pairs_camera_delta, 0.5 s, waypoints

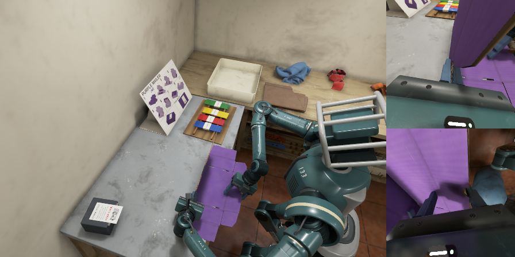R 188 321 1156, -48 72 50, 86 50 9, 68. L 6 302 1102, 21 -32 92, 93 35 -10, 3. Base. Camera 1803, 3 -73 -69

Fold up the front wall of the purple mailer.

R: position x=-8 y=-16 z=-12 rotation rx=-10.0 ry=+19.9 rz=-21.1 grip=-1 | L: position x=+0 y=-1 z=+2 rotation rx=-1.7 ry=+3.3 rz=-2.9 grip=-3
